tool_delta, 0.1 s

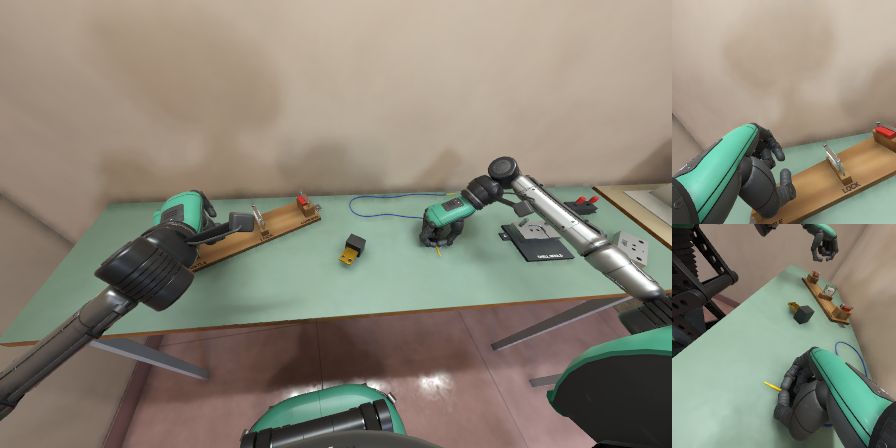R 265 465 331, 0 97 -23, -100 0 -2, 0, tips 17 37 106, 19 52 108, 7 44 68, -10 41 60, -21 41 54. L -227 342 294, -1 88 48, 47 42 -77, 4, tips 18 -33 106, 18 -61 108, 6 -44 74, -10 -40 66, -21 -39 60. Base. Head -11 40. Camera 460, 2 76 65, 100 -3 0

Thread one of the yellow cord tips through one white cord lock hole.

R503500493500500500501t500502499i500497498m500500501r500500500l500500500 L501500502500500500501t500500500i499500500m500500500r500500500l500500501 B500500500 E501500
